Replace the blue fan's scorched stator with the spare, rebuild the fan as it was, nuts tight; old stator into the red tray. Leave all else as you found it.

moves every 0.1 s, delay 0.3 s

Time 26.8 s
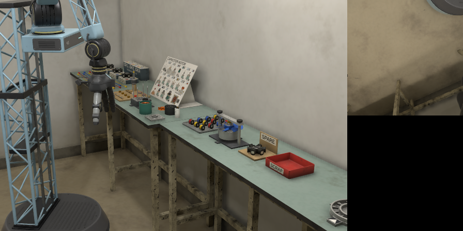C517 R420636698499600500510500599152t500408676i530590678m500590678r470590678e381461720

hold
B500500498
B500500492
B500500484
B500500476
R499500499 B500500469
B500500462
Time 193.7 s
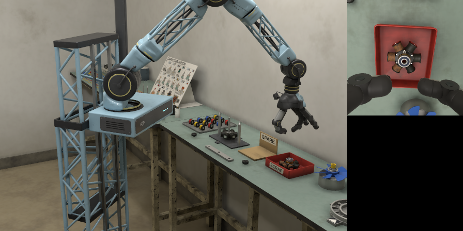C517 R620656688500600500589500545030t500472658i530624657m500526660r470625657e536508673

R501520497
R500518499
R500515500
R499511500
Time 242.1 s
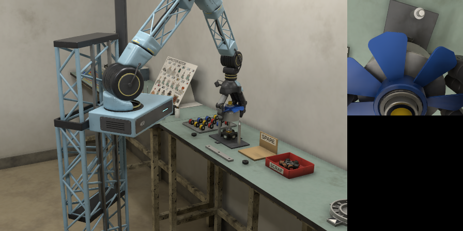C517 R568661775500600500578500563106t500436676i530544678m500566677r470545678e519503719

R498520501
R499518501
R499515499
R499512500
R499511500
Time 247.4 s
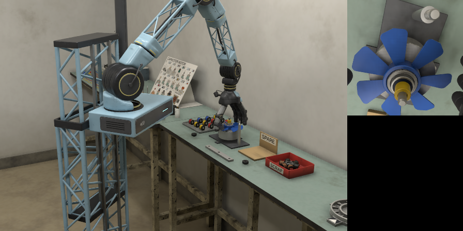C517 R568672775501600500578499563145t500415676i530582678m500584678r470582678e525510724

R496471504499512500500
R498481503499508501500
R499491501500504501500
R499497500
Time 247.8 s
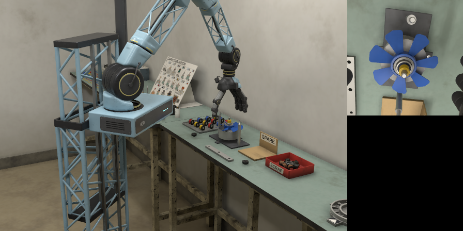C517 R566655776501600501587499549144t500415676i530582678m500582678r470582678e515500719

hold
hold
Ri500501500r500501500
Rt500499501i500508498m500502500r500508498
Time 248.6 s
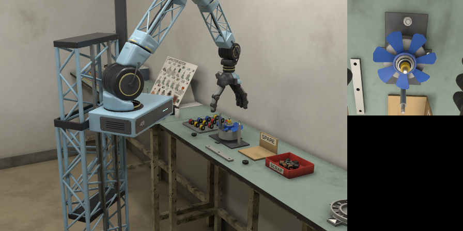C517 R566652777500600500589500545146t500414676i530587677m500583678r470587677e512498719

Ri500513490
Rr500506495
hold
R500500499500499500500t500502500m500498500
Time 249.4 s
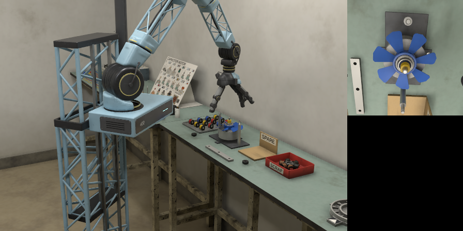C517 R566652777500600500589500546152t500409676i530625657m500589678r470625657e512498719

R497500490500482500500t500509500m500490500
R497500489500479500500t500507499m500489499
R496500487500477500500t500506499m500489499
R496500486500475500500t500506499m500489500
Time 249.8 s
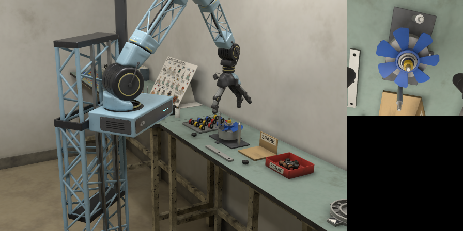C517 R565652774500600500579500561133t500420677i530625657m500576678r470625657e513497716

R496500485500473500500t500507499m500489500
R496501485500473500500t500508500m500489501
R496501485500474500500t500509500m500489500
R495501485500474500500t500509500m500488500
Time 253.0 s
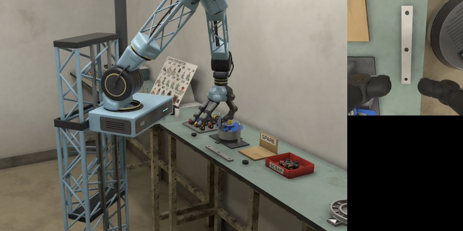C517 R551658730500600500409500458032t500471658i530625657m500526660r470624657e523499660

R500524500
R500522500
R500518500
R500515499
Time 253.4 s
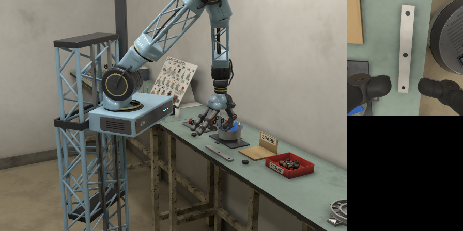C517 R551667729500600499411499455032t500471658i530625657m500526660r470624657e530504664

R500511500
R500507500
R500503500
hold
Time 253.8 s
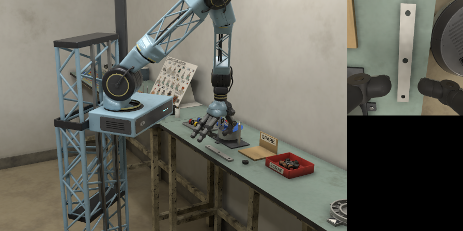C517 R551675729500600499411499455032t500471658i530625657m500526660r470624657e535508667

hold
R499508500
R498517499
R497526500
R498529500
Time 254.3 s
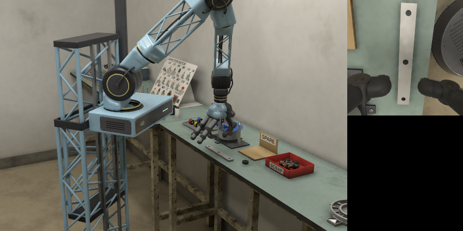C517 R551676729500600499411500455032t500471658i530625657m500526660r470624657e537510669

R498527500500501500500
R499522499
R499516499
R500511500
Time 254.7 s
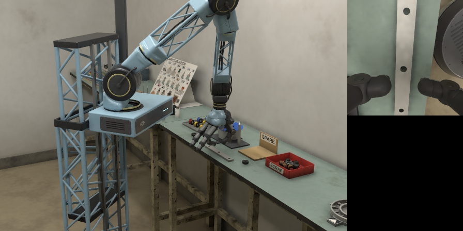C517 R550686729500600499411500455032t500471658i530625657m500526660r470624657e542515674

R500506500
R500502500
hold
hold
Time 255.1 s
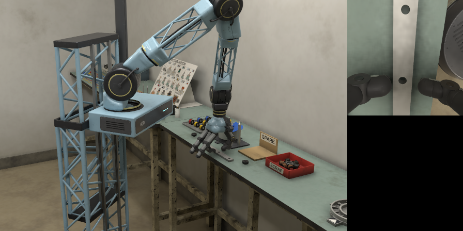C517 R550694729500600499410499456032t500471658i530625657m500526660r470624657e546520679

Rt500503500m500497500
Rt500504500m500495500
Rt500504500
Rt500504500m500495500
Rt500504500m500495500
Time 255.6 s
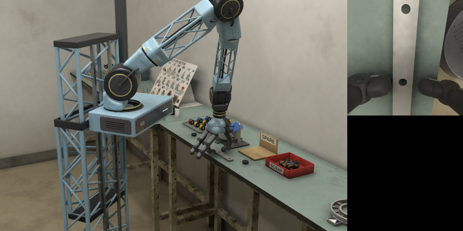C517 R550694729500600499410500456031t500471658i530625657m500526660r470624657e547521679

Rm500495500
Rt500498499m500495500
Rt500499499m500499500
Rt500502498i500498502m500497498r500498502
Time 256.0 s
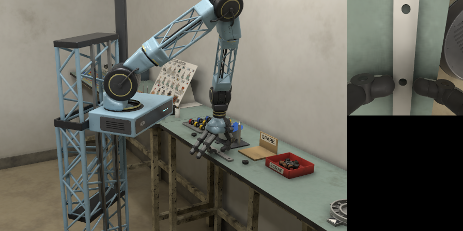C517 R550694729500600499410500456021t500475658i530625657m500520660r470624657e547521679

Rt500504498i500493506m500495497r500494505
Rt500505498i500493506m500494497r500493506
Rt500505499i500492506r500492506
R499496500i500492506r500492506
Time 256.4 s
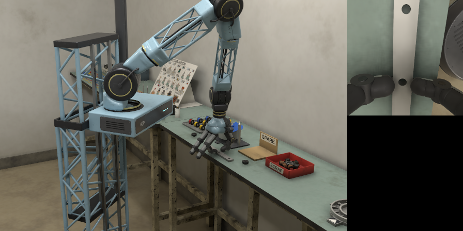C517 R550694729500600499410500456019t500475658i530625657m500517660r470624657e547521679

R500488500i500492506r500492506
R500478500i500492505r500492505
R500469499i500492505r500492505
R500459499i500492505r500492505
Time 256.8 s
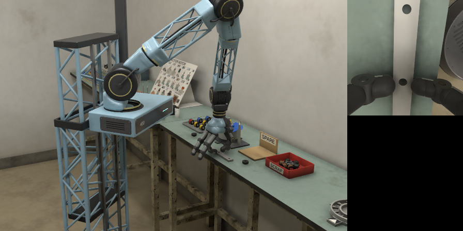C517 R550694729500600499410500456018t500476658i530616664m500517660r470615664e546520679

R500449500i500492505r500492505
R500443500i500492505r500492505
R500443500i500494503r500493504
R500451501500502501500
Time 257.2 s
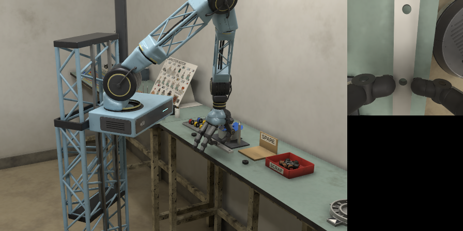C517 R550681729500600499410500456018t500476659i530606671m500517660r470606670e539512673

R501462503501505501500
R503476507501513500500i500498501
R505488512500524500500
R507496518500534501500
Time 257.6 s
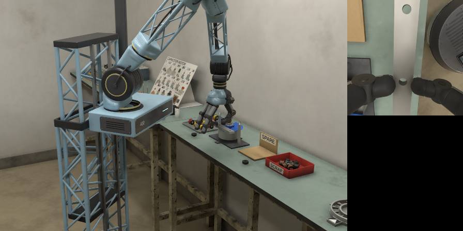C517 R550658729500600499410500457018t500476659i530598675m500517660r470598675e523499662

R509499521500542501500
R509500523500546500500
R509500524500547500500
R509499525500547500500
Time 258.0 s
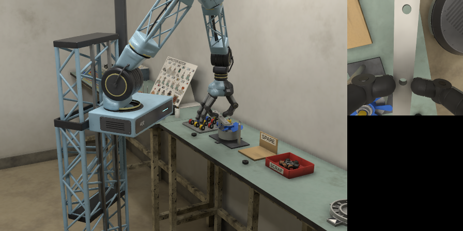C517 R552652734500600500401500488018t500476659i530596676m500517660r470597676e519495666

R510499523500548500500
R509499524500548499500
R509499524501548499500
R509499524501548500500
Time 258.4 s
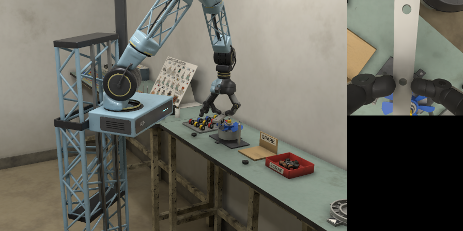C517 R556652744499600500416499555018t500476659i530596676m500517660r470597676e519494680

R509499523500548500500
R509499524500548500500
R509499525500548500500
R509499524500547500500
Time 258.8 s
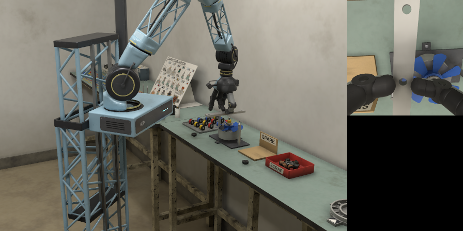C517 R560652754499600500473499596018t500476659i530596676m500517660r470597676e517494693

R509500523500547499500
R508500523501545499500
R507501520501540499500
R506506514500530500500
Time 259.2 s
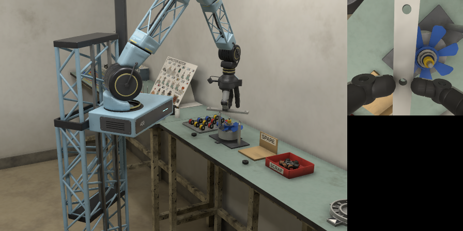C517 R564652764499600500542500591018t500476659i530596676m500517660r470597676e515495706

R504512510500519500500
R502516505500509500500
R500515501501503499500t500505497i500499500m500495498
R499508499
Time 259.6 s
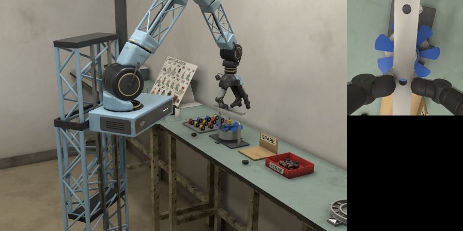C517 R567653773500600500585500552018t500476659i530596676m500517660r470597676e514498717

R499502499500500500500
hold
hold
R500502500t500505497m500492496
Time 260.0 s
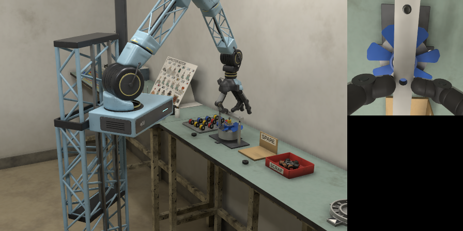C517 R568659774500600500589499545018t500476658i530595676m500518661r470597676e516501720

R500505500t500506496m500490495
R500507500
R500508500t500507497m500489495
R499509500
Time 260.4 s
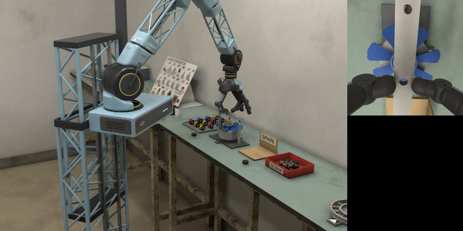C517 R568659774500600500590500545018t500476658i530595676m500518661r470597676e516501721

R500509500
R500509500
R500508500
R499505500
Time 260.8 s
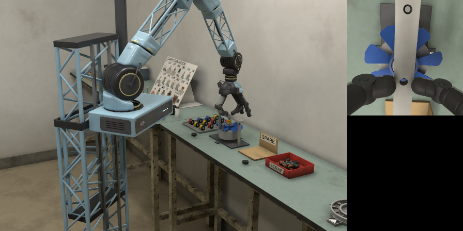C517 R568663774500600500589500545018t500477658i530595676m500518661r470597676e518503722

hold
R500501499
hold
R500499500
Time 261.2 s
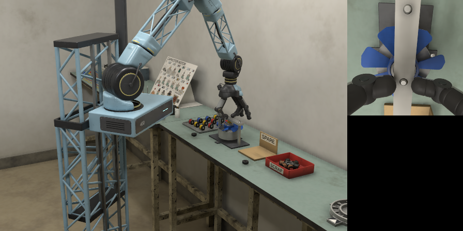C517 R568666774500600500589500545018t500477658i530595676m500518661r470597676e519505723

hold
hold
hold
R500500500t500506497m500490495
Rt500503499m500496498
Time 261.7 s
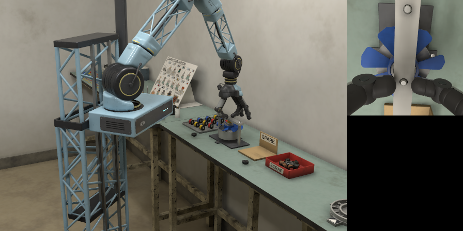C517 R568666774500600500589500545018t500477658i530595676m500518661r470597676e519505723

Rt500499500m500501500
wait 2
Rt500498500i500505497m500503500r500505497
Rt500495500i500516491m500507499r500515491
Rt500494500i500517491m500508499r500520487
Rt500496500i500516490
Ri500514490r500514490
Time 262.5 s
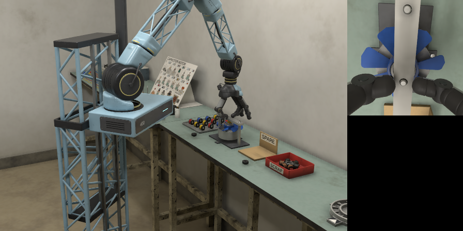C517 R568666774500600500589500545021t500475658i530597675m500520661r470599675e519505723

Ri500512491r500509493
Ri500509493r500506495
Rr500502498
R500495499t500501500i500501499r500504496
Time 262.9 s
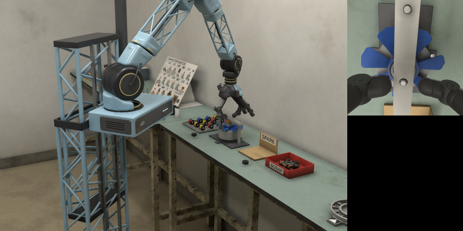C517 R568666774500600500589500545032t500471658i530617663m500527660r470620661e519505723

R500488499i500502498
R499480499i500503497
R499475499
R500477500i500504497
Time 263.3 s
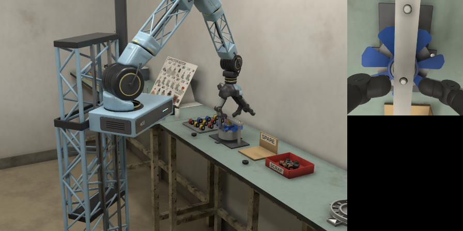C517 R568665774500600500589500545033t500471658i530622659m500527660r470621660e519505723

R500482500
R500490500i500502498
hold
hold
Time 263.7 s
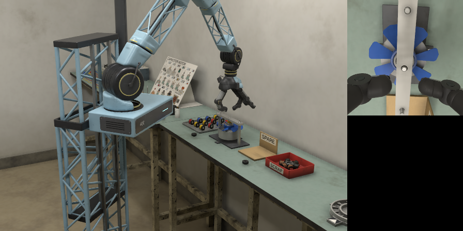C517 R568656774500600500589500545032t500471658i530623658m500527660r470621660e515500719

hold
Rt500499501m500501501
Rt500488511m500512510
Rt500469519m500534519
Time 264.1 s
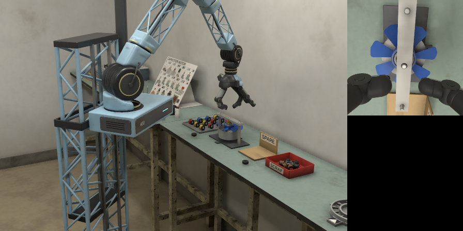C517 R568654774500600500589500545032t500471658i530625657m500527660r470621660e513499719

Rt500447518m500552517
Rt500451509m500546508r500503497
Rm500532499
Rt500481496m500515497
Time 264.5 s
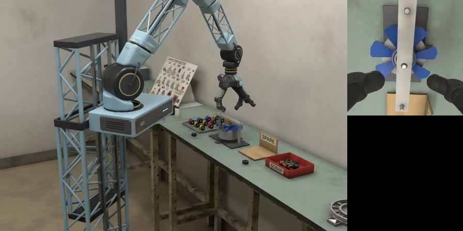C517 R568654774500600500589500545071t500454672i530625657m500548676r470621660e514499719

hold
Rr500503497
Rt500499499m500499500r500504496
R500498498500499500500t500504500m500495500
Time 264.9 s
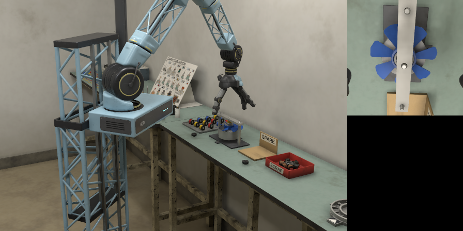C517 R568654774500600500589500545152t500411677i530625657m500589678r470620661e514499719

R500497497500497500500t500508500m500492500r500505495
R501497494500495500500t500510500m500490500
R501499492500493500500t500511500m500490500
R502500488500491500500t500509500m500489500
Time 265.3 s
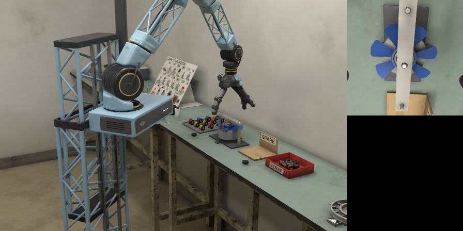C517 R568653774500600500589500546152t500411676i530625657m500586678r470619662e513498718

R502500485500488500500t500508500m500489500
R502500481500486500500t500506500m500489500
R502500479500483500500t500506500m500489500
R503499476500481500500t500507500m500489500
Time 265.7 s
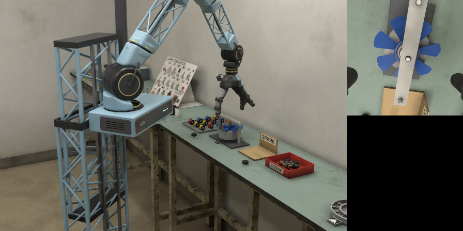C517 R568653770500600500583500556127t500423676i530625657m500573678r470619662e514498715

R504499473500479500500t500508500m500488500
R503500471500478500500t500508499m500488500
R503500472500477500500t500509499m500488500
R503500472500477500500t500509500m500488500
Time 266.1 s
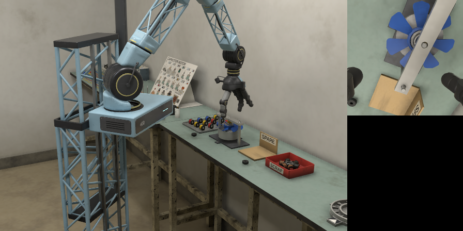C517 R569653761500600500566500576106t500430676i530625657m500560678r470619662e516496708

R504500471499478500500t500509500m500488500
R504500471499478500500t500509500m500488500
R504500472500478500500t500509500m500488500
R504500471500477500500t500509500m500489500
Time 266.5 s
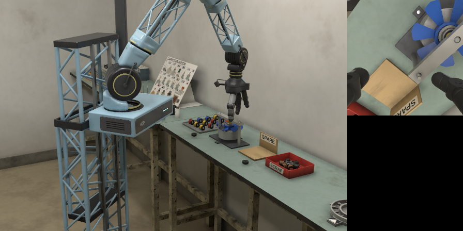C517 R571653749500600501536499593083t500439676i530625657m500546678r470619662e517495698

R503500471500477500500t500510500m500495500
R503499472499478500500t500511500m500496500
R504499471499478500500t500512500
R504500471500477500500t500512500m500498500
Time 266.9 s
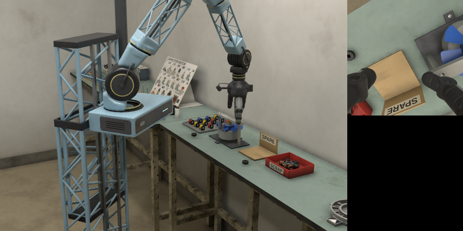C517 R572653736500600501503499600060t500449676i530625657m500532678r470619662e518494687

R504500471500477500500t500512500
R503500471499478500500t500502499i500499501m500495499r500505496
R503500472499478500500t500501500i500500499m500499500r500505495
R503500472500477500500t500503500i500500499
